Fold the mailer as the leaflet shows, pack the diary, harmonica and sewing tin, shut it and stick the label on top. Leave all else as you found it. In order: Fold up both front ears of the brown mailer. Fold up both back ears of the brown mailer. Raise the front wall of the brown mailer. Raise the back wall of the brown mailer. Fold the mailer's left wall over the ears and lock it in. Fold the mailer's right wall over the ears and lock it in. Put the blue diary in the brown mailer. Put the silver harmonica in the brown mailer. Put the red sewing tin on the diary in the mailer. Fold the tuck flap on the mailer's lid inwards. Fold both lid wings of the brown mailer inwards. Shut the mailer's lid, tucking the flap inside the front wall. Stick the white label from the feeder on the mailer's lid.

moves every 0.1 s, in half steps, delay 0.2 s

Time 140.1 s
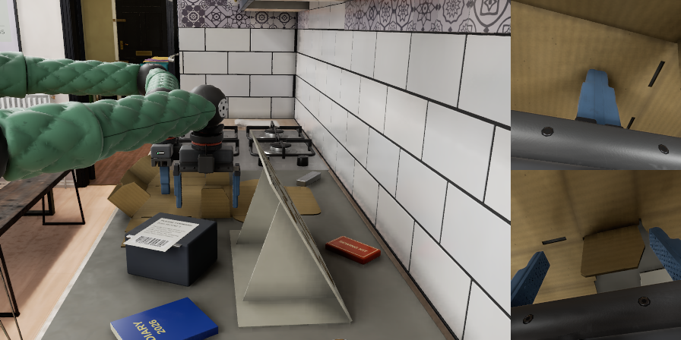C516 R474595502500600500600500506110e406537396 L443602542501600499493501600000e410544664

R477466502
R467456502500500503500
R456452500499500508500
R444454498499500516500
R439462497499500523500
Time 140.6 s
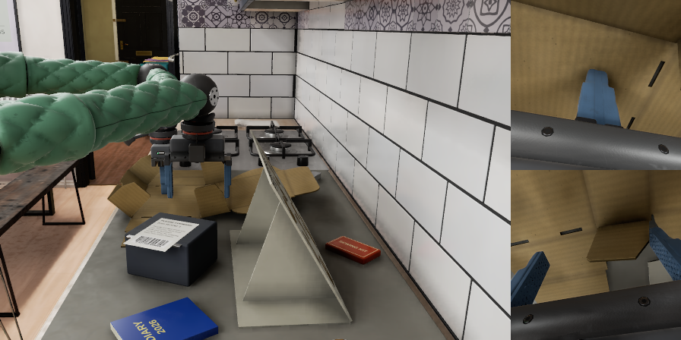C516 R468588502499600500600501506110e405535393 L443602542501600499493501600000e410544664

R433476496497500524500
R433488496498500521500
R439498497498500518500
R444506498498500518500
R449510497499500516500
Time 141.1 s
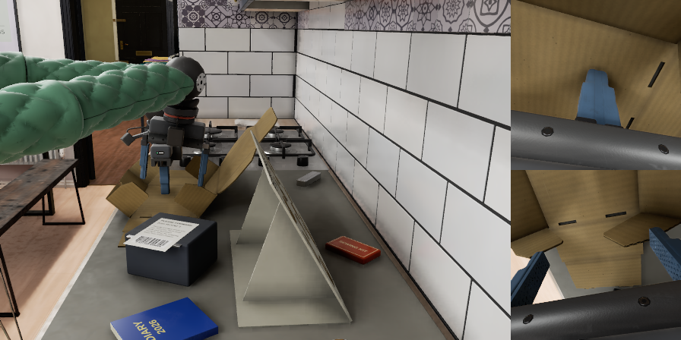C516 R453581501485599499599515506110e402533391 L443602542501600499493501600000e410544664

R453514499499500508500
R467516499500500493500e492504489
R486516500502500479500
R512510503502500479500
R532504504501500484500
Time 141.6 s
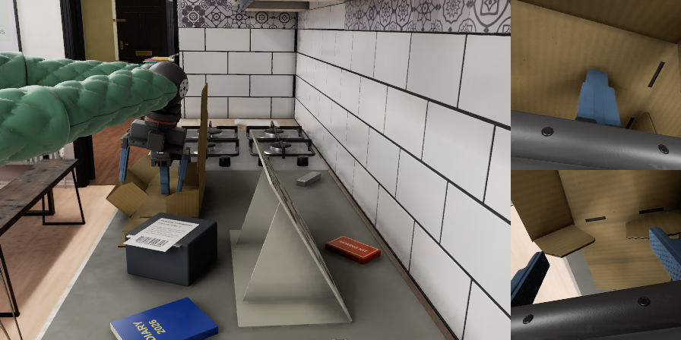C516 R444583500484599499598516506110e400534388 L443602542501600499493501600000e410544664

R541508505500500486500
R535516504501500484460
R520522503501500492460
R507526503499500498460
R500526503498500501460
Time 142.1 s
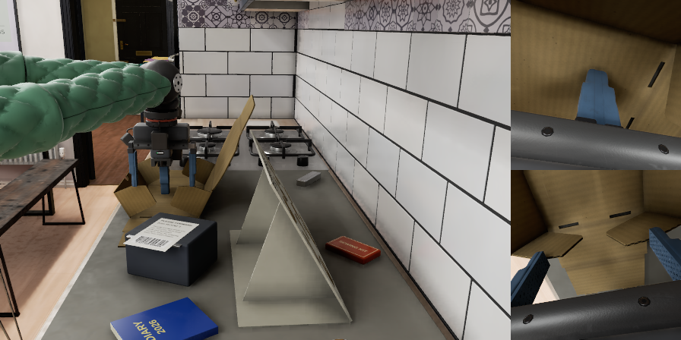C516 R451583501500600500600500506110e399533387 L443602542501600499493501600000e410544664

R498526501500500503460
R496526501501500504465
R494522502 L495510503
R491516501 L495476506
L494434509
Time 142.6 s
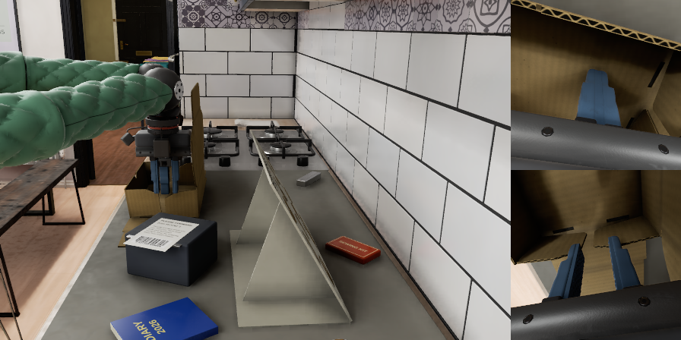C516 R452587501501600500600499506028e399535387 L443602542501600499493501600000e410544664

L494402512
L494402512
L496424518
L496452525e492478513
L496472535e485486523
